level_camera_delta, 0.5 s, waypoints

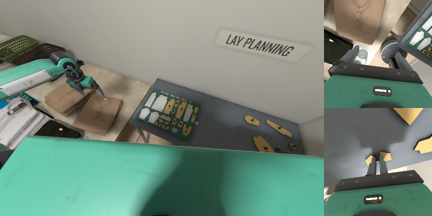R 529 725 42, 0 100 1, 83 1 -56, 11. L -406 496 394, 0 100 0, 100 0 -7, 110. Base. Camera 746, 0 86 52, 100 0 0

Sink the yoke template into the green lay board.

R495470503500500500489 L500500500 B500500500
